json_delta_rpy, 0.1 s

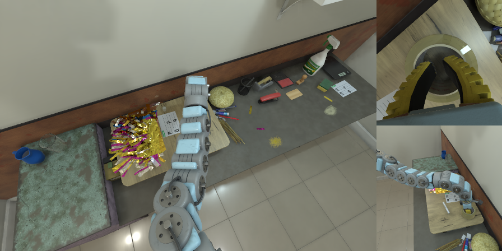R 779 -245 806, 24 -9 -97, -34 -94 0, 15. Base. Camera 279 -22 1575, 42 -16 -89, -35 -94 0

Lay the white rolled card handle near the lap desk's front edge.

{"arm": {"grip": 0.10}}
